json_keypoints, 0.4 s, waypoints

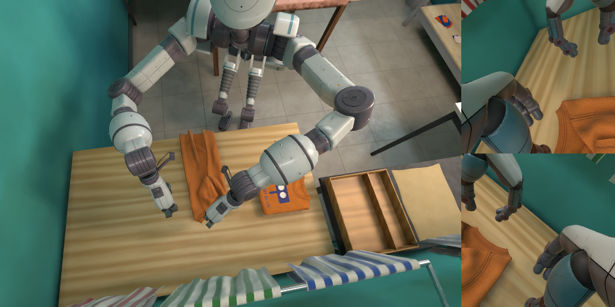R 903 -106 916, -1 -1 -100, 84 55 -1, 42, tips 21 27 153, 29 89 155, 6 89 155. L 898 97 896, 0 0 -100, -87 50 0, 43, tips 21 -26 153, 30 -90 154, 6 -90 155. Base. Camera 952 138 1814, -33 -5 -94, -25 97 3
{"right": {"points": [903.3, -104.5, 1036.1, 876.5, -122.9, 916.5, 928.6, -88.9, 915.7], "thumb": [21.4, 26.7, 153.0], "index": [29.3, 89.5, 155.1], "middle": [6.1, 89.2, 154.8]}, "left": {"points": [898.3, 97.3, 1015.7, 870.4, 113.0, 895.8, 925.4, 81.3, 895.7], "thumb": [20.8, -26.1, 152.9], "index": [30.0, -90.1, 154.4], "middle": [6.1, -89.8, 154.5]}, "base": [0.0, 0.0, 0.000]}

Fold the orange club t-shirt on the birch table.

{"right": {"points": [903.2, -104.3, 1036.0, 876.5, -122.8, 916.3, 928.6, -88.6, 915.7], "thumb": [21.7, 26.7, 153.2], "middle": [6.1, 89.4, 154.9]}, "left": {"points": [892.9, 72.2, 1011.9, 862.7, 81.3, 891.8, 923.9, 63.3, 892.0], "thumb": [20.9, -25.8, 153.0], "index": [30.0, -89.8, 154.4], "middle": [6.1, -90.0, 154.6]}, "base": [0.1, -0.2, 0.000]}
